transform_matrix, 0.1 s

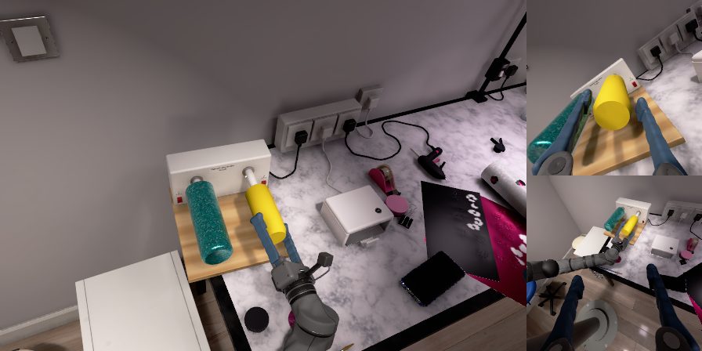R 419 -90 402, 45 56 -69, 78 -62 0, 124. L 775 176 103, 96 28 0, 20 -68 -71, 88. Camera 262 294 849, 67 -11 -74, -7 -99 8
right matrix: 0.433 0.782 0.449 0.419 0.542 -0.624 0.563 -0.090 0.720 0.000 -0.694 0.402; gripper: 0.124
left matrix: 0.193 0.196 0.961 0.775 -0.678 -0.681 0.275 0.176 0.709 -0.705 0.001 0.103; gripper: 0.088

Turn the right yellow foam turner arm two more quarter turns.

left matrix: 0.193 0.196 0.961 0.775 -0.677 -0.683 0.275 0.176 0.710 -0.704 0.001 0.103; gripper: 0.053
